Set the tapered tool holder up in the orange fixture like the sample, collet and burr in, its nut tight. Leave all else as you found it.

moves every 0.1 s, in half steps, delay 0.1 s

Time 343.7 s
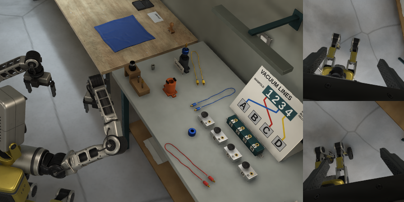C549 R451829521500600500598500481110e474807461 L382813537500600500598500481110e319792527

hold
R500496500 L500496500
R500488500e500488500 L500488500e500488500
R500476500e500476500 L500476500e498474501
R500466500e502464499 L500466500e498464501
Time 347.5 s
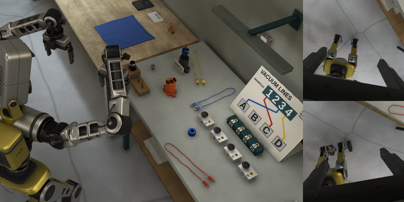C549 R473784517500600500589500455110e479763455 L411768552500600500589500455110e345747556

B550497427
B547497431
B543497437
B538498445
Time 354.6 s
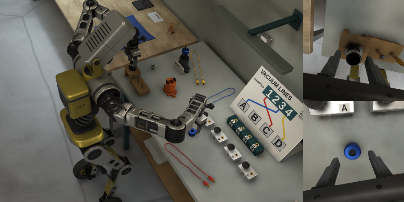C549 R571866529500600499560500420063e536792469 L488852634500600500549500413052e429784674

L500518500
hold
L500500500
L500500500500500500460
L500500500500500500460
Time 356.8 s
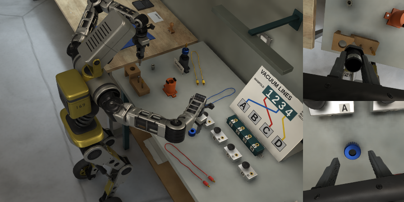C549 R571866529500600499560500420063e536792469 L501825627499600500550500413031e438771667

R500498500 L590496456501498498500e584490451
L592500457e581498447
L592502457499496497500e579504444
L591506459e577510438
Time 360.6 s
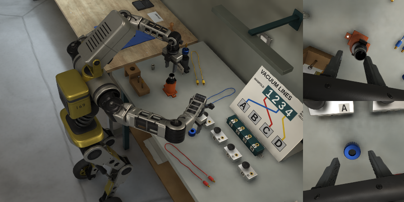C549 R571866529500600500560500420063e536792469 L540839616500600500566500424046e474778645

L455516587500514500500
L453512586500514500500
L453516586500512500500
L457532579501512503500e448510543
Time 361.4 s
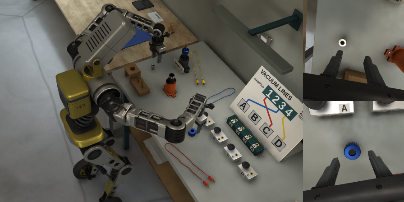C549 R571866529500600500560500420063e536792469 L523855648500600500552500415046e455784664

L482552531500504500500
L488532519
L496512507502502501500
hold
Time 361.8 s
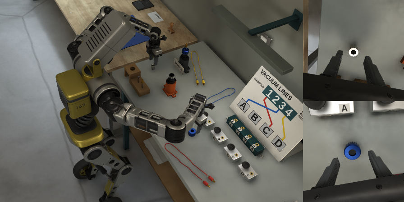C549 R571866529500600499560500420063e536792469 L519864654500600500550500413046e451790668

L501498498500500500500
hold
L500508500
L500526500
L501536498
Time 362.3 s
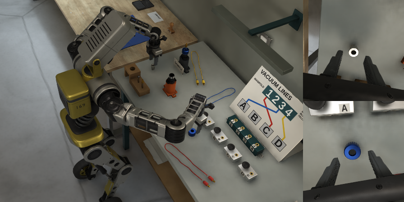C549 R571866529500600499560500420063e536792469 L519866654500600500549500413046e451792667

L501536498
L500526500
hold
hold
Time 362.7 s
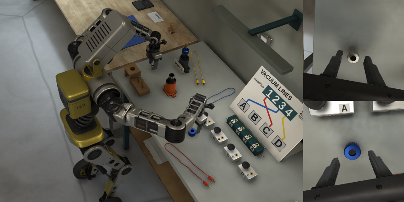C549 R571866529500600499560500420063e536792469 L519872654500600500549500413046e452794667

L502500501501500498460
L500500500500500500460
L500500500500500500468
hold
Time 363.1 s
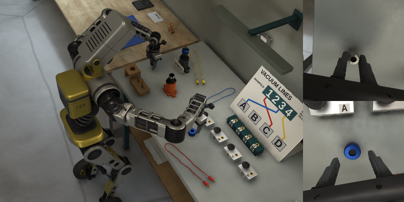C549 R571866529500600499560500420063e536792469 L519872654500600500549500413024e452794667

hold
hold
L501474498
L503448495
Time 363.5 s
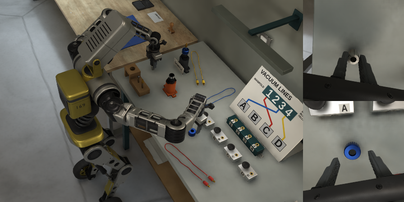C549 R571866529500600499560500420063e536792469 L520870653500600500549500413024e452793667

L510426480e502460492
L517414468e510454485
L519410463e514458482
L519410463e517460480
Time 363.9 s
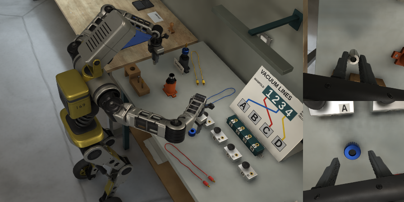C549 R571866529500600499560500420063e536792469 L523852648501600500549500413024e453785665

L521412459e520458474
L525418452
L534438439
L540462426
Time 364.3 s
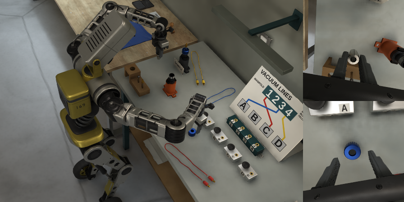C549 R571866529500600499560500420063e536792469 L528835637500600500549500413024e460777658

L545482417
L547496414
L547504414
L545506417
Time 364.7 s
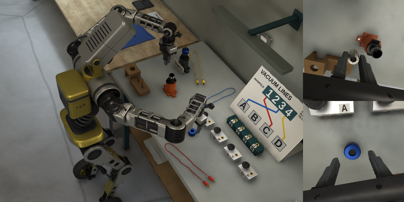C549 R571866529500600499560500420063e536792469 L539833618500600500549500413024e472776646

L537504433e537500445
L524502454
L511500479
L503500495
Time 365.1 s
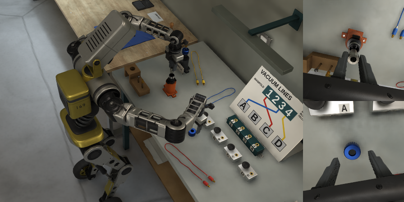C549 R571866529500600499560500420063e536792469 L544834607500600500549500413024e478777636

hold
hold
L499518502
L499534502
L499540502
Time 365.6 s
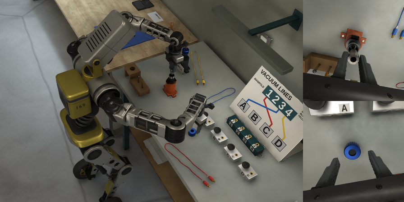C549 R571866529500600499560500420063e536792469 L544838607500600500549500413024e479778637

L500538500
L500532500
L500522500
L500510500
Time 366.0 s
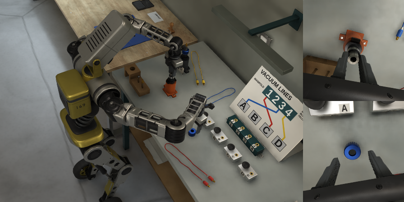C549 R571866529500600499560500420063e536792469 L544844607500600500549500413024e479781638

hold
L500502500
hold
L500502500500500500515
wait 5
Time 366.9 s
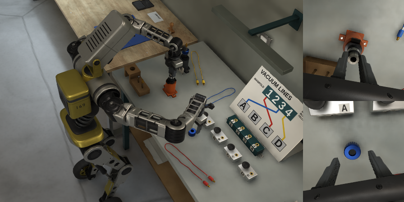C549 R571866529500600499560500420063e536792469 L544845607501600500549500413025e479782638

hold
hold
L500496500500500500493
L497478501
L489460499500496500500
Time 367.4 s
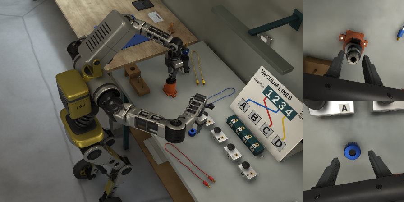C549 R571866529500600499560500420063e536792469 L544845607500600500549500413034e479782638

L459462497500484500500
L428474496500474500500
L414486496500470500500e446462549
L412494495499468502500e448464541
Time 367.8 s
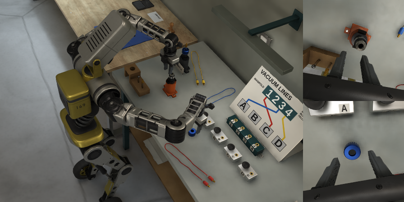C549 R571866529500600499560500420063e536792469 L533837607501600500561500421032e471773646

L411506494499466502500
L411518494499468502500
L419534496499470502500
L428546496499474502500
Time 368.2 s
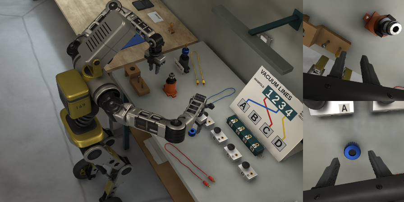C549 R571866529500600500560500420063e536792469 L516838605501600500576500436032e462770652

L445542497499480502500
L463530497500488500500
L482516500500494500500
hold
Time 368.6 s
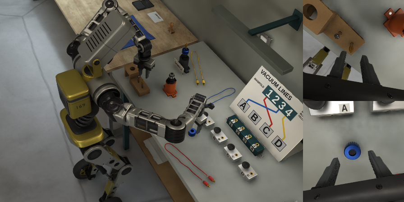C549 R571866529500600499560500420063e536792469 L504847605501600500586500448032e458771656

hold
L501500498
L501504498
L500520500
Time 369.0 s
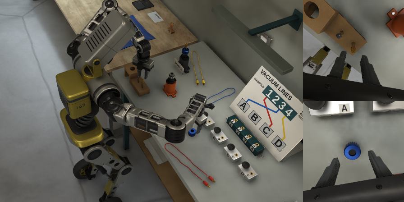C549 R571866529500600499560500420063e536792469 L503848605500600500586500449032e458771657

L499536502e511510497
L499546502
L500548500
L500544500
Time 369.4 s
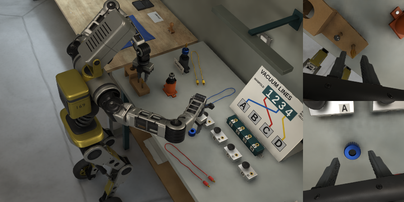C549 R571866529500600499560500420063e536792469 L503855605500600500586500449032e460773656

L500534500
L500520500
hold
hold
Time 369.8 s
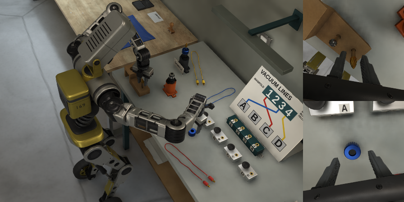C549 R571866529500600499560500420063e536792469 L503862605500600500586500449032e462777656

L500498500500500500468
hold
L500500500
hold
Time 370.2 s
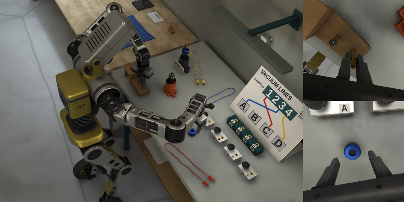C549 R571866529500600499560500420063e536792469 L503862605500600500586500449012e462777656

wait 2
L500476500
L500450500
L500434500
L502428501e479464496
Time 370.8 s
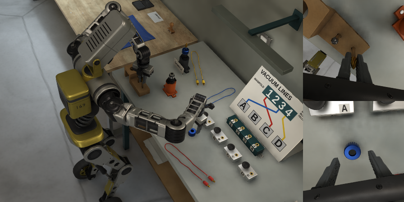C549 R571866529500600499560500420063e536792469 L503857605500600500586500449012e460775657

L504414500e477458493
L505402498
L513398500
L530404502
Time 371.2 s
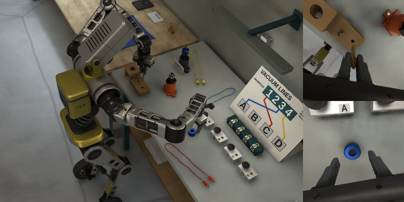C549 R571866529500600499560500420063e536792469 L504838605500600500586500449012e455766656

L557428502
L583454505e543492459
L598478506e556502452
L603494506
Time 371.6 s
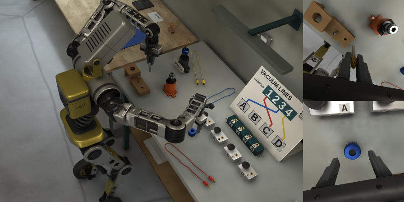C549 R571866529500600499560500420063e536792469 L516821606500600499586500449012e459762650

L603500506
L598504506
L574516504
L547524504
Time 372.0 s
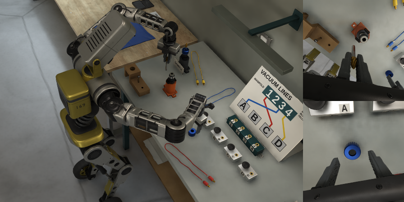C549 R571866529500600499560500420063e536792469 L540821607499600499586500449012e475769636

L523518503
hold
hold
hold
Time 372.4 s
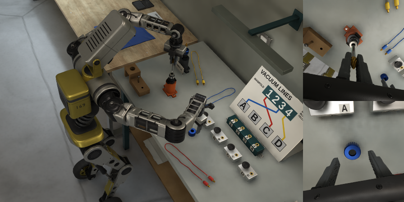C549 R571866529500600499560500420063e536792469 L544824607500600500586500449012e477771634

L500510500
L500518500
L500520500
L500518500
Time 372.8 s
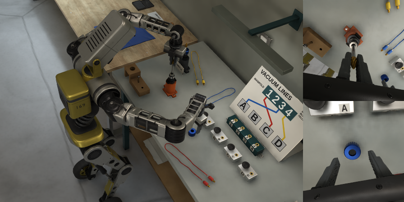C549 R571866529500600499560500420063e536792469 L544826607500600500586500449012e477772635

L500522500
L500530500
L500538500
L500540500
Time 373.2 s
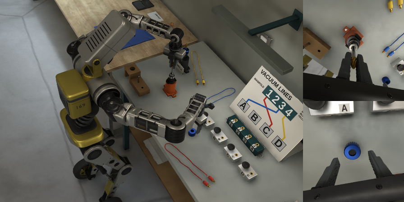C549 R571866529500600499560500420063e536792469 L544831607500600500586500449012e478774636

L500534500
L498522499
L498510499
L500504500
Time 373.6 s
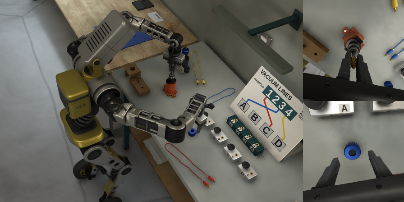C549 R571866529500600499560500420063e536792469 L544838607500600500586500449012e478777637

hold
hold
L500504500502500501516
R500504500 L500500500
R501526503 L500476500e497484494
